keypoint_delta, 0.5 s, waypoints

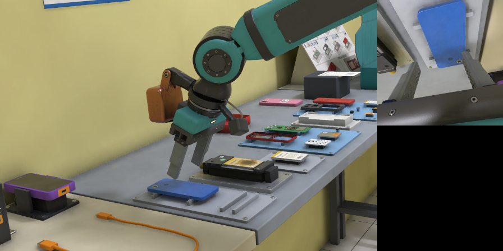R -31 308 955, -34 91 24, -57 0 -82, 66. Base. Camera 367, -2 24 97, 100 9 0

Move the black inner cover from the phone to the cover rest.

R571480579500499502499499503 B500500500
